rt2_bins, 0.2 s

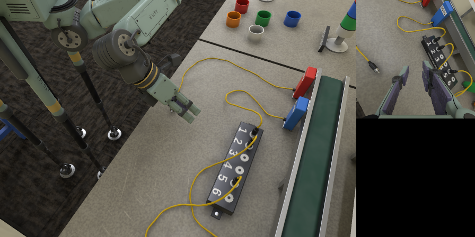R 625 -294 114, 59 1 -81, 55 -74 39, 32. Camera 633 -666 634, -5 55 -83, 100 6 -1

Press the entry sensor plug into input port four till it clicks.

0 120 147 126 116 150 143 187
